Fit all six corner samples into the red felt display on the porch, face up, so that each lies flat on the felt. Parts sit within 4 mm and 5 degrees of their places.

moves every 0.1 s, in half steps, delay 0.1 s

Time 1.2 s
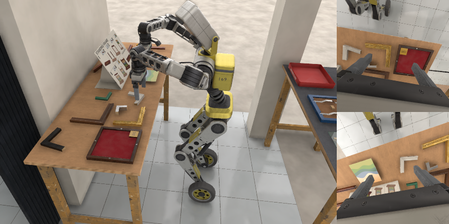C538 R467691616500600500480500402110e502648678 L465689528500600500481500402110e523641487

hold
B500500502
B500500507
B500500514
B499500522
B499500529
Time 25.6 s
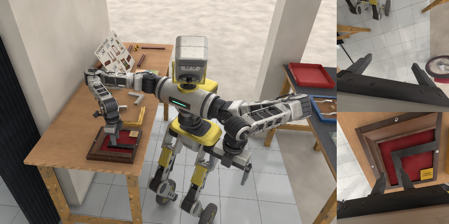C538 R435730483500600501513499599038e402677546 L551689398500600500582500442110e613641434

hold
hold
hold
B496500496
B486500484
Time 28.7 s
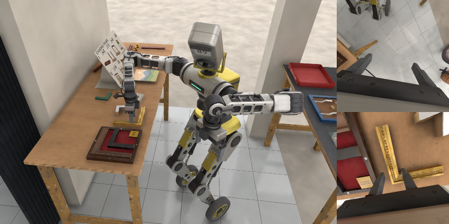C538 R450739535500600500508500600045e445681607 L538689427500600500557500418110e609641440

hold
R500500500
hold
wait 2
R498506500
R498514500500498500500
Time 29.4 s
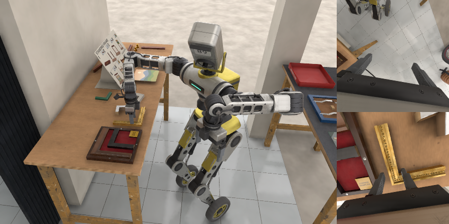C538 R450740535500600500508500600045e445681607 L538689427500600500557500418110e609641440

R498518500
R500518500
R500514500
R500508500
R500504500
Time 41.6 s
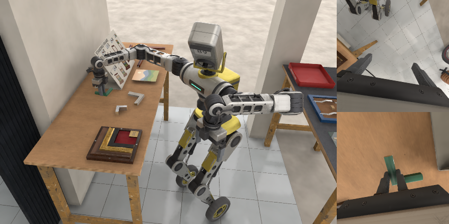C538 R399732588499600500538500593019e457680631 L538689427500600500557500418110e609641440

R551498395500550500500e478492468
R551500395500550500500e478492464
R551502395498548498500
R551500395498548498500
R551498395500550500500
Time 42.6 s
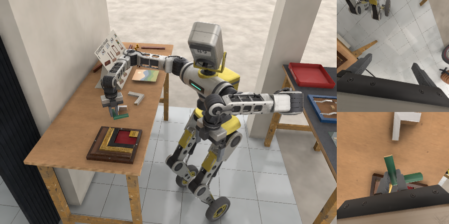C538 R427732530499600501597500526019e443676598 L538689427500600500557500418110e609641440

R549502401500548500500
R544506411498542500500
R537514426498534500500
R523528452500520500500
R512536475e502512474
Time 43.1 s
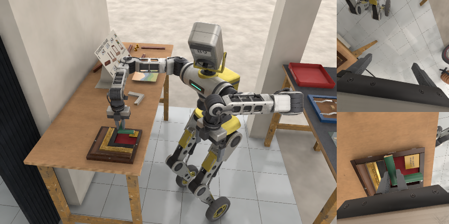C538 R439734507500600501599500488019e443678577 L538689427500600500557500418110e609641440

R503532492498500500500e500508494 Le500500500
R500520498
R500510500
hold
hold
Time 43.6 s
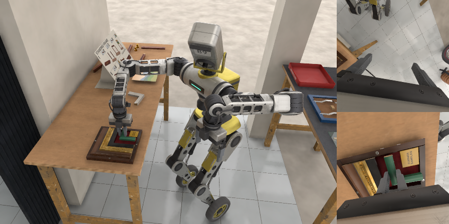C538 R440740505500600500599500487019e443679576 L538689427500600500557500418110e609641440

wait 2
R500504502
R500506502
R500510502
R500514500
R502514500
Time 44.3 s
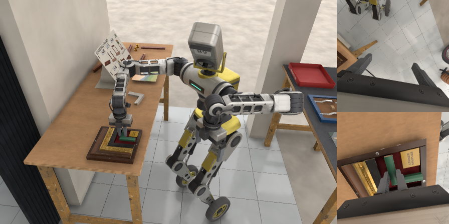C538 R440742505500600500599500487019e443681577 L538689427500600500557500418110e609641440

R504508502
R504504502
hold
hold
R502502500502500500513
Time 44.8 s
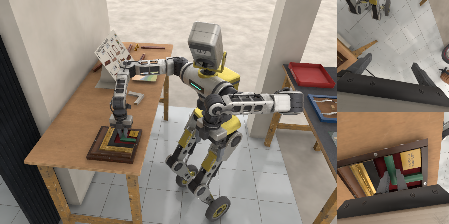C538 R440743505500600500599500487019e443681577 L538689427500600500557500418110e609641440

hold
hold
hold
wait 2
R498486500
R498470504500498500500
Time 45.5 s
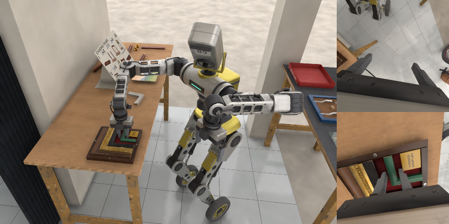C538 R441743505500600501599500487032e443681576 L538689427500600500557500418110e609641440

R494452524500488500500
R489446549500476500500
R478462579500466500500
R473484602500460500500e503490600
R474496612500458498500
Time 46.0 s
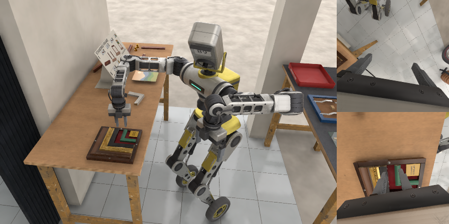C538 R436733521499600500599501512032e443676593 L538689427500600500557500418110e609641440

R480500613500458498500
R486502613500456500500
R494500616502456500500
R502500616502456500500
R508500615500458500500
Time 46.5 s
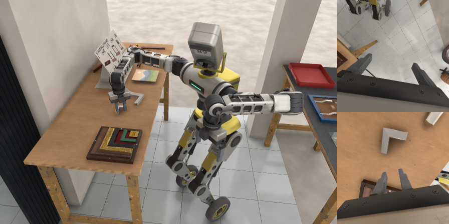C538 R433732553500600500586500551032e452679623 L538689427500600500557500418110e609641440

R516500613500458500500
R522500612502456500500
R530500610502456498500
R536502609500456498500
R543502605500458500500
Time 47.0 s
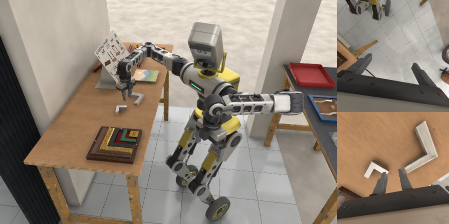C538 R440733584500600499559501581032e474682648 L538689427500600500557500418110e609641440

R545500599502460500500e606518558
R544504587502466500500e597522543
R537514573500472498500
R525526550502484498500
R514534527
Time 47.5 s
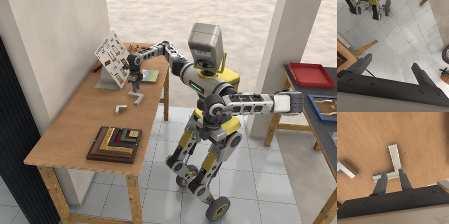C538 R451736605500600500534500594032e499685659 L538689427500600500557500418110e609641440

R505530508500500500500
R502520502
hold
R498502500
hold
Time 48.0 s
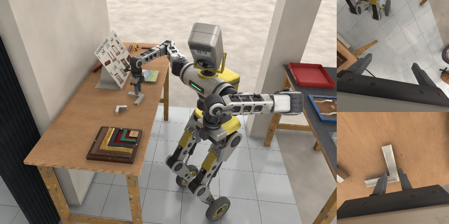C538 R451740607500600500534500594032e500685660 L538689427500600500557500418110e609641440

hold
hold
R500506500500500500507
R498512500
R498516502
R498518500
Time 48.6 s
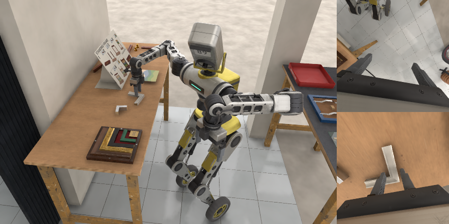C538 R451742607500600500534500594039e500684659 L538689427500600500557500418110e609641440

R500514500
R500508500
hold
hold
hold
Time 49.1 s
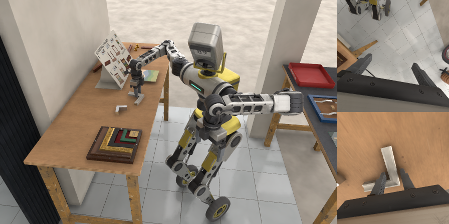C538 R451745607500600500534500594039e500684659 L538689427500600500557500418110e609641440

R500500500500500500479
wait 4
R500500500500500500494
hold
hold
R500486500e502506500
R500468498500502500500e498508498
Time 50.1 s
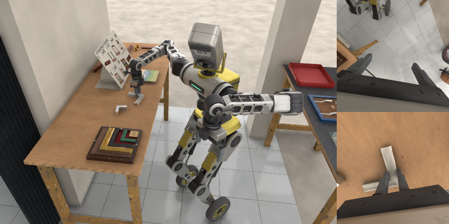C538 R451744607500600500534500594023e500685659 L538689427500600500557500418110e609641440

R495444486500516500500e482504495
R486430469500536500500e459500489
R470446440500558500500e422494474
R458472411500576500500
R453488394500582500500
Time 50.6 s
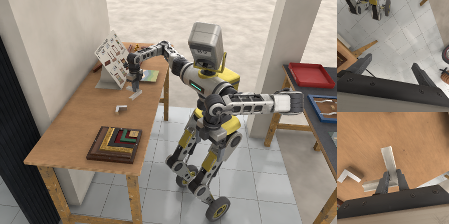C538 R446730597500600500563500577023e484684654 L538689427500600500557500418110e609641440

R456496391500584500500
R462500389498586500500
R466500387498586500500
R472500388500584500500
R478500386500584502500e430486405
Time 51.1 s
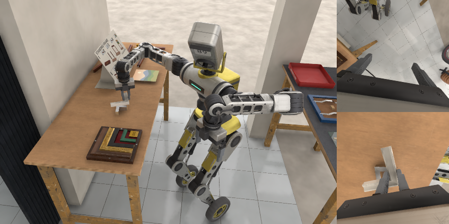C538 R435730567501600501600499509023e457679631 L538689427500600500557500418110e609641440

R484500385498586502500e441484400
R490500383498586502500e451484398
R496500383500584502500
R502498384500584502500
R508500384498584500500
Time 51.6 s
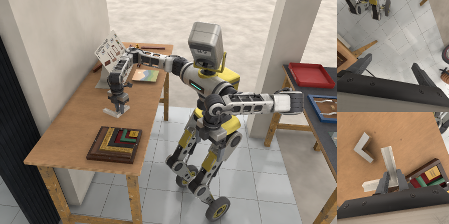C538 R433730535500600501576501435023e444676602 L538689427500600500557500418110e609641440

R512500387498584500500
R518500389498584502500e497488396
R522500391500582502500
R523502403500572500500
R520510419498558500500
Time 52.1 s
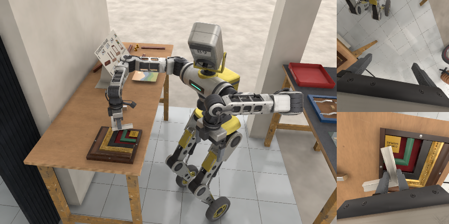C538 R437730504500600501508501400023e444674573 L538689427500600500557500418110e609641440

R512520445498534502500
R506528466
R503526484
R500518496
R500510502
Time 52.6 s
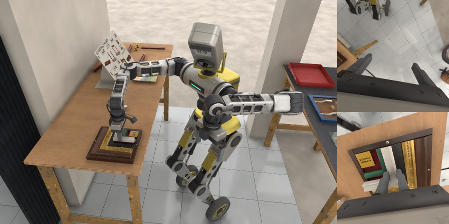C538 R440735493500600500487500401023e446678565 L538689427500600500557500418110e609641440

hold
hold
R500500500
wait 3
R500500500496502500500
R500502502490502501500
R500506502
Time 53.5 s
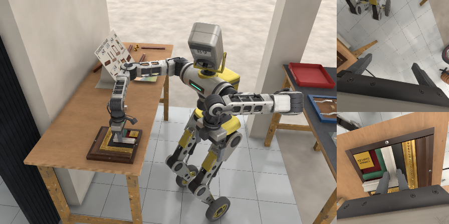C538 R440737493500600498487498401023e445678567 L538689427500600500557500418110e609641440

R500512500
R500514498
R500514500
R500512500
R500508500
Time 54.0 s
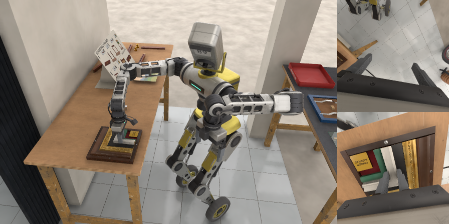C538 R440740493499600496487496401023e445680567 L538689427500600500557500418110e609641440

R500504500
hold
hold
R500500500500500500510
hold
hold
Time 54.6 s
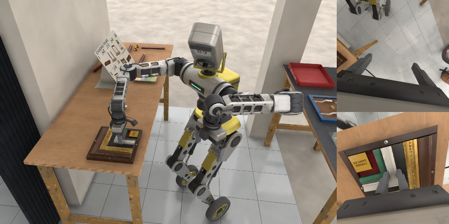C538 R440740493499600496487496401033e445680567 L538689427500600500557500418110e609641440

hold
hold
hold
R500486500
R500470506
R495460538500496500500e491476535
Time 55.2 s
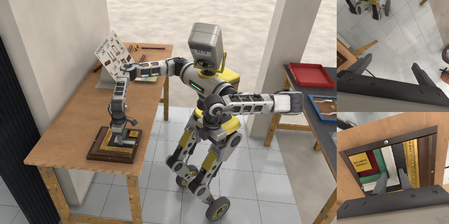C538 R440738493499600496487495401033e445679568 L538689427500600500557500418110e609641440

R491462576502494500500e487474569
R485474603502494500500e489480601
R484490619502492498500
R483496627502492498500
R483498627504492500500
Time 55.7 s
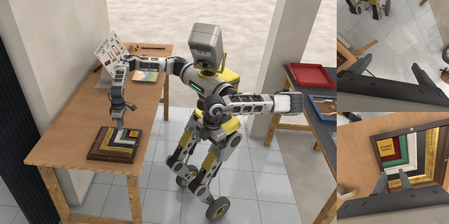C538 R437732518500600496492496400033e443676595 L538689427500600500557500418110e609641440

R483500627504492500500
R483500627504492498500
R483500625504492498500e542504609
R483500621504494500500e547502596
R486504607502494500500
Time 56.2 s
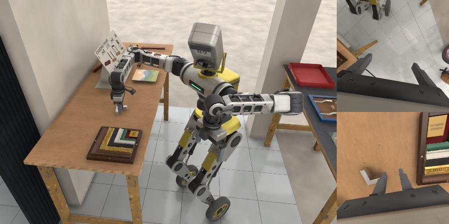C538 R432731552500600499500499400033e453677625 L538689427500600500557500418110e609641440

R490512591502494498500
R492522564
R493530538
R497530516
R500522504
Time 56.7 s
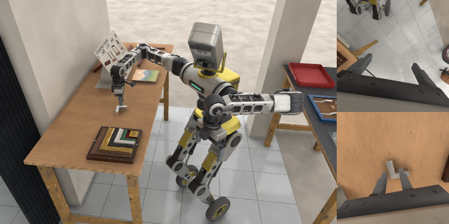C538 R430737570500600500503500400033e461680636 L538689427500600500557500418110e609641440

R500510500
hold
hold
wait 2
R498506500
R498512500500500502500
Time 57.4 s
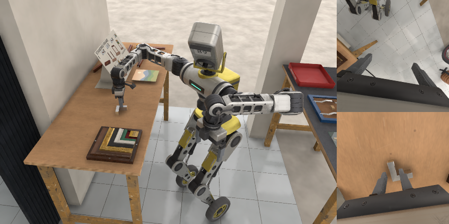C538 R430739571500600500503500400033e461681636 L538689427500600500557500418110e609641440

R498516500
R500518500
R500514500
R500508500
hold
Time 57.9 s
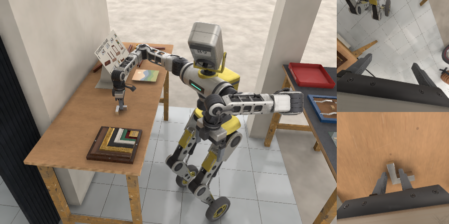C538 R429743571499600500503500400033e461681636 L538689427500600500557500418110e609641440

hold
hold
R500500500500500500479
hold
hold
hold
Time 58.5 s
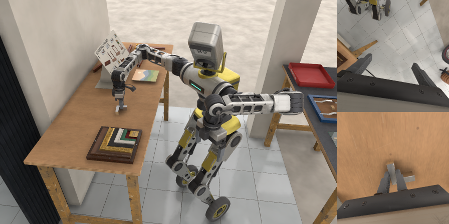C538 R429743571499600500503500400017e461681636 L538689427500600500557500418110e609641440

hold
R500500500500500500494
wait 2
R500486500
R500468498500498500500
R503446486500486500500
R508432470500470500500
R516444437500450500500
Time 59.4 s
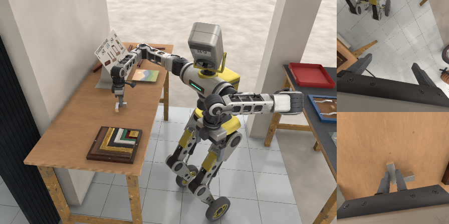C538 R430732567499600500514500401017e459679634 L538689427500600500557500418110e609641440

R525468407500434500500e453480431
R528488392502428500500e450478418
R528496390500428500500
R528500392498428500500
R528502392498428500500
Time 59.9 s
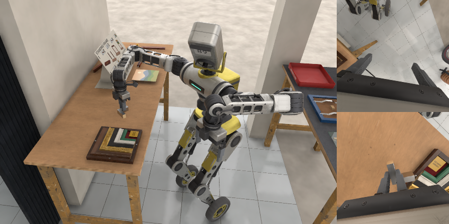C538 R437728539500600500572500431017e447675611 L538689427500600500557500418110e609641440

R528502392500428500500
R527502396500432500500e483494399
R525504407498440500500e492494413
R520508421498452500500
R514520445498472500500
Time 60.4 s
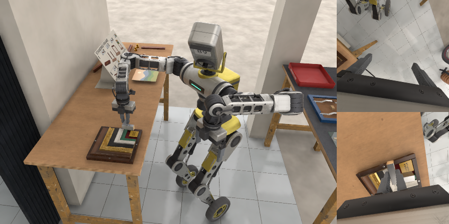C538 R444729513500600500599500483017e443675585 L538689427500600500557500418110e609641440

R508528468
R503526488
R500518496
R500508500
hold
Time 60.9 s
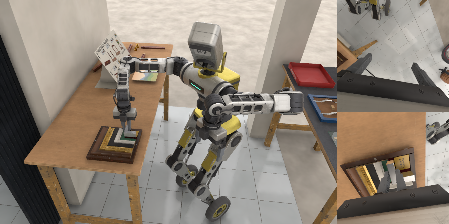C538 R445734509500600499599500487017e443677581 L538689427500600500557500418110e609641440

R500502502
hold
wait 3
R500502500
R500506500
R500510500500498502500
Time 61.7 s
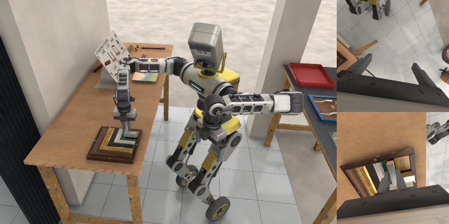C538 R445735509500600499599500487017e443678581 L538689427500600500557500418110e609641440

R500510498
R500514498500500500500
R500516500
R500516500
R500512500
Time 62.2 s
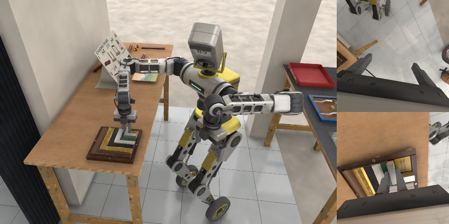C538 R445739509500600499599500488017e443680581 L538689427500600500557500418110e609641440

R500506500
R500502500
hold
hold
R500502500500500500513
hold
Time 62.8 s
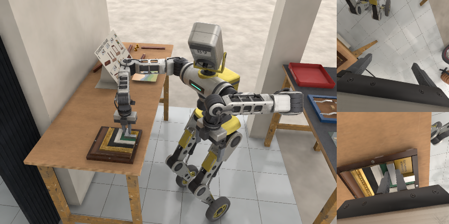C538 R445740509500600499599500488030e443680581 L538689427500600500557500418110e609641440

hold
hold
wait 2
R500484500
R502464500
R510434499e502464498
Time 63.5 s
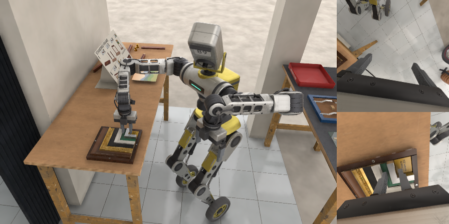C538 R446736509500600499599500488030e443679581 L538689427500600500557500418110e609641440

R524414496e504452494
R559418488
R593434483
R612450480
R618460478
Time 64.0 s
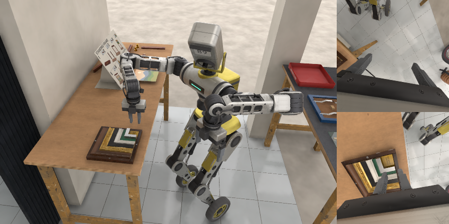C538 R464717505499600499599501488030e445668575 L538689427500600500557500418110e609641440

R620466478
R620466478e527464434
R612468480e533462434
R600472481
R571480485
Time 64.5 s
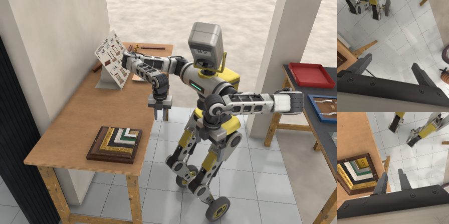C538 R495708500499600499599501488030e452659557 L538689427500600500557500418110e609641440

R543488491
R520494497
hold
hold
hold
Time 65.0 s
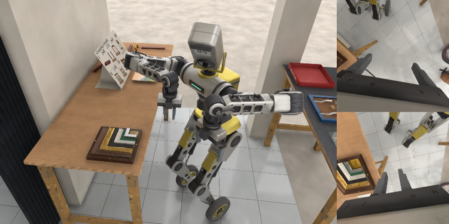C538 R501706499500600499599500488030e455657554 L538689427500600500557500418110e609641440

hold
hold
hold
hold
hold
